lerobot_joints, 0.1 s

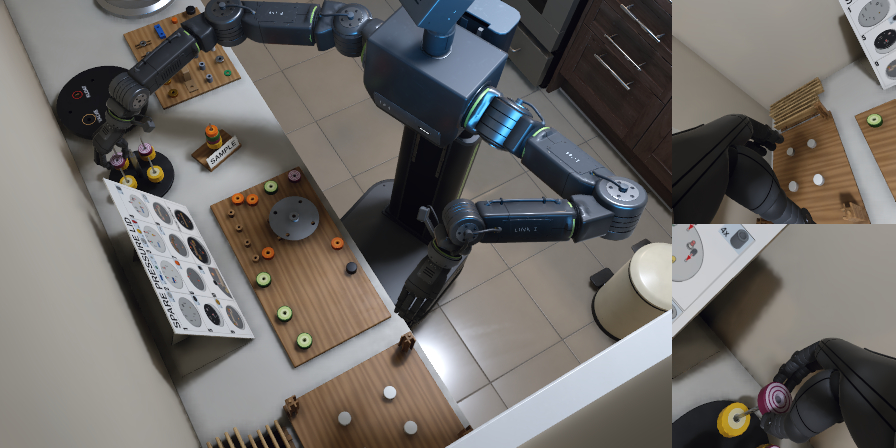R joints 78 66 -83 64 80 -48 12, 609 -525 162, 0 0 -100, 98 -19 0, 28, tips 13 18 104, 20 59 105, 6 59 105, -9 36 47, -19 35 42. L joints 138 70 -125 123 79 -67 54, 482 278 316, 0 0 -100, -100 0 0, 81, tips 13 10 103, 18 -89 104, 3 -90 105, -11 -90 102, -24 -88 86. Torso joints 737. Base. Camera 969 443 1515, -37 -28 -88, -63 77 2
{"right_j1.pos": 77.9, "right_j2.pos": 65.7, "right_j3.pos": -82.6, "right_j4.pos": 63.6, "right_j5.pos": 80.1, "right_j6.pos": -47.7, "right_j7.pos": 11.7, "right_grip.pos": 35, "right_thumb_x.pos": 12.8, "right_thumb_y.pos": 18.2, "right_thumb_z.pos": 104.4, "right_index_x.pos": 20.0, "right_index_y.pos": 58.7, "right_index_z.pos": 105.0, "right_middle_x.pos": 5.6, "right_middle_y.pos": 59.0, "right_middle_z.pos": 105.4, "right_ring_x.pos": -8.8, "right_ring_y.pos": 35.8, "right_ring_z.pos": 46.6, "right_little_x.pos": -18.5, "right_little_y.pos": 34.8, "right_little_z.pos": 42.4, "left_j1.pos": 138.0, "left_j2.pos": 69.7, "left_j3.pos": -125.5, "left_j4.pos": 122.9, "left_j5.pos": 79.0, "left_j6.pos": -67.0, "left_j7.pos": 54.3, "left_grip.pos": 100, "left_thumb_x.pos": 12.6, "left_thumb_y.pos": 10.3, "left_thumb_z.pos": 103.3, "left_index_x.pos": 17.7, "left_index_y.pos": -89.1, "left_index_z.pos": 104.2, "left_middle_x.pos": 3.3, "left_middle_y.pos": -89.6, "left_middle_z.pos": 105.2, "left_ring_x.pos": -10.5, "left_ring_y.pos": -90.1, "left_ring_z.pos": 102.1, "left_little_x.pos": -23.7, "left_little_y.pos": -87.9, "left_little_z.pos": 85.7, "t1.pos": 737.2, "forward.pos": 0.0, "left.pos": 0.0, "turn_left.pos": 0.0}

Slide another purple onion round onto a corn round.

{"right_j1.pos": 76.2, "right_j2.pos": 65.0, "right_j3.pos": -82.8, "right_j4.pos": 62.6, "right_j5.pos": 80.3, "right_j6.pos": -45.8, "right_j7.pos": 11.6, "right_grip.pos": 16, "right_thumb_x.pos": 13.0, "right_thumb_y.pos": 29.7, "right_thumb_z.pos": 102.1, "right_index_x.pos": 19.1, "right_index_y.pos": 54.0, "right_index_z.pos": 104.0, "right_middle_x.pos": 5.0, "right_middle_y.pos": 53.1, "right_middle_z.pos": 102.9, "right_ring_x.pos": -9.0, "right_ring_y.pos": 36.0, "right_ring_z.pos": 46.4, "right_little_x.pos": -18.1, "right_little_y.pos": 34.8, "right_little_z.pos": 42.8, "left_j1.pos": 138.0, "left_j2.pos": 69.7, "left_j3.pos": -125.5, "left_j4.pos": 122.9, "left_j5.pos": 79.0, "left_j6.pos": -67.0, "left_j7.pos": 54.3, "left_grip.pos": 100, "left_thumb_x.pos": 12.6, "left_thumb_y.pos": 10.3, "left_thumb_z.pos": 103.3, "left_index_x.pos": 17.7, "left_index_y.pos": -89.1, "left_index_z.pos": 104.2, "left_middle_x.pos": 3.3, "left_middle_y.pos": -89.6, "left_middle_z.pos": 105.2, "left_ring_x.pos": -10.5, "left_ring_y.pos": -90.1, "left_ring_z.pos": 102.1, "left_little_x.pos": -23.7, "left_little_y.pos": -87.9, "left_little_z.pos": 85.7, "t1.pos": 737.2, "forward.pos": 0.1, "left.pos": 0.1, "turn_left.pos": 0.0}
